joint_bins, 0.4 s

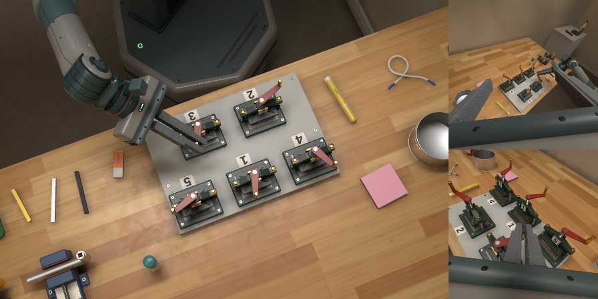R joints -21 18 45 118 -116 70 -40, 429 -528 939, 79 16 -59, 20 -98 0, 7. L joints 60 17 -30 103 -89 82 6, 600 -53 1321, 0 -89 -45, -89 -21 41, 128. Torso joints 861. Camera 674 -768 2064, -17 22 -96, 83 55 -2

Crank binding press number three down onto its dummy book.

102 106 138 154 136 126 120 0 128 128 128 127 128 128 127 255 128
